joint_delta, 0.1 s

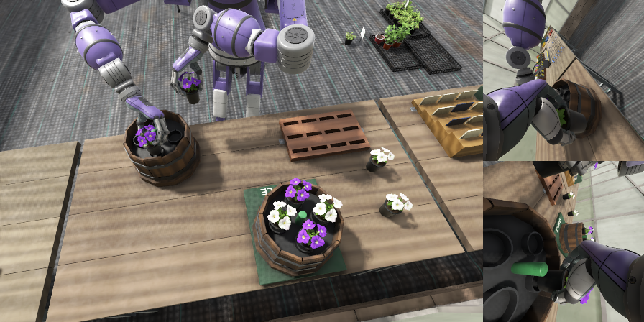R joints 92 59 -95 105 86 -24 -64, 535 -152 196, 66 2 -75, -3 100 0, 46, tips 16 14 125, 21 73 125, 4 77 126, -12 68 122. L joints 98 17 -95 134 39 -83 50, 326 -81 236, 33 16 -93, -46 89 0, 47, tips 14 -12 124, 21 -74 125, 4 -76 125, -13 -70 121. Torso joints 511. Base. Camera 934 246 838, -50 -13 -86, -20 98 -3

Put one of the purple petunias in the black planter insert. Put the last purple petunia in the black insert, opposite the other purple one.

R489497500491513507477485t500509499i500495499m500497499r500500500 L500500500500500500500486t501491500i499505500m500503500r500502500 B500500500
